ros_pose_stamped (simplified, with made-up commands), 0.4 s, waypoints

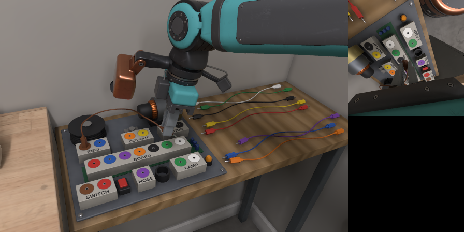R 513 320 103, 0 20 -98, -100 0 0, 11. Camera 52 408 461, 80 -18 -57, -18 -98 5
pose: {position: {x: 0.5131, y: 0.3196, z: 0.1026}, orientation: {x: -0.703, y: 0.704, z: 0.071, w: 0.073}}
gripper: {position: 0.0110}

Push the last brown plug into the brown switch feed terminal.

pose: {position: {x: 0.4570, y: 0.4069, z: 0.1059}, orientation: {x: -0.585, y: 0.721, z: 0.234, w: 0.288}}
gripper: {position: 0.0001}
